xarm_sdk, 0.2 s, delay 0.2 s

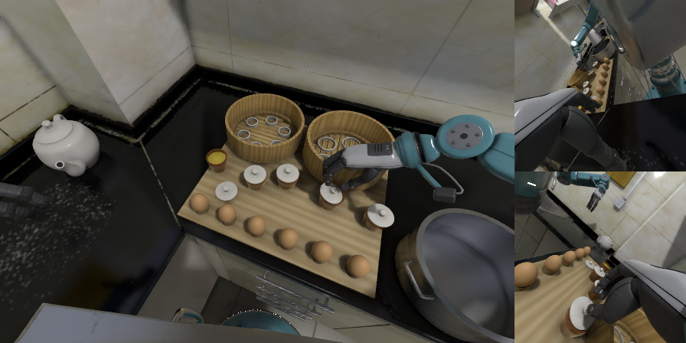R 442 -140 106, -1 26 -97, 18 95 25, 20, tips 15 29 124, 21 65 126, 4 64 126. L 241 412 211, 1 0 -100, -37 93 -1, 96, tips 15 12 123, 21 -106 124, 4 -106 125. Base. Head 6 54. Camera 147 8 535, 58 7 -81, 11 -99 0
right.set_servo_cartesian([442.0, -139.9, 106.3, 165.4, -3.0, 170.3])
right.set_gripper_position(178)
right.move_thumb(15.1, 29.4, 124.2)
right.move_index(20.9, 64.7, 125.5)
right.move_middle(3.6, 64.4, 125.8)
left.set_servo_cartesian([241.0, 411.9, 211.0, -179.7, 0.2, -158.6])
left.set_gripper_position(850)
left.move_thumb(15.1, 12.0, 123.1)
left.move_index(21.2, -105.6, 124.2)
left.move_middle(4.1, -106.2, 125.3)
base.move(0.0, 0.0, 0.0)
head.move(6.4, 54.3)

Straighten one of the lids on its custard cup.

right.set_servo_cartesian([442.2, -142.3, 99.2, 165.4, -3.0, 170.3])
right.set_gripper_position(182)
right.move_thumb(15.0, 29.6, 124.2)
right.move_index(20.9, 64.8, 125.5)
right.move_middle(3.6, 64.3, 125.8)
left.set_servo_cartesian([241.1, 411.9, 210.9, -179.7, 0.2, -158.6])
base.move(-0.2, -0.2, 0.0)
